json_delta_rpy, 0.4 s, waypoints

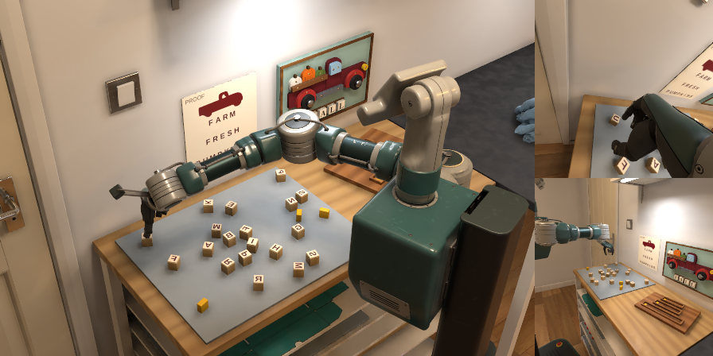R 676 102 128, 16 13 -98, 75 -66 4, 27, tips 15 18 124, 15 76 125, 6 43 74, -10 40 66, -22 39 59. Base. Camera -325 937 1220, 48 -64 -60, -80 -61 0

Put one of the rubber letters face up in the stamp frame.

{"arm": {"position": {"x": -67.6, "y": -24.3, "z": -39.3}, "rotation": {"roll": -8.0, "pitch": 9.3, "yaw": -26.4}, "thumb": {"thumb_x": 0.1, "thumb_y": -0.2, "thumb_z": 0.0}, "index": {"index_x": -0.2, "index_y": 0.1, "index_z": 0.0}, "middle": {"middle_x": -0.1, "middle_y": 0.1, "middle_z": 0.9}, "ring": {"ring_x": -0.1, "ring_y": 0.0, "ring_z": 0.2}, "little": {"little_x": 0.2, "little_y": 0.0, "little_z": 0.0}}}
